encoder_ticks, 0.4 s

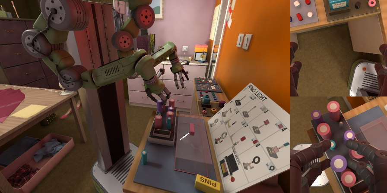R joints -29 -54 77 88 65 -112 72, 308 67 178, 0 55 -84, 100 0 0, 22, tips 18 -19 146, 18 19 146, -18 20 146, -18 -21 147. L joints 66 -48 47 117 61 -122 84, 264 410 151, 40 12 -91, 21 -98 -4, 126, tips 18 74 147, 18 -74 147, -18 -74 147, -18 74 147. Torso joints 751. Base. Camera 641 -443 495, -58 68 -45, 77 64 -3
1714,1429,2923,3045,2787,771,2865,22,18,-19,146,18,19,146,-18,20,146,-18,-21,147,2794,1504,2586,3378,2743,655,3008,126,18,74,147,18,-74,147,-18,-74,147,-18,74,147,751,0,0,2048

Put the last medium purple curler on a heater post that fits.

1714,1445,2889,3033,2768,809,2832,23,18,-19,146,18,20,147,-18,14,145,-18,-14,145,2794,1504,2586,3378,2743,654,3008,126,18,74,147,18,-74,147,-18,-74,147,-18,74,147,751,0,0,2048
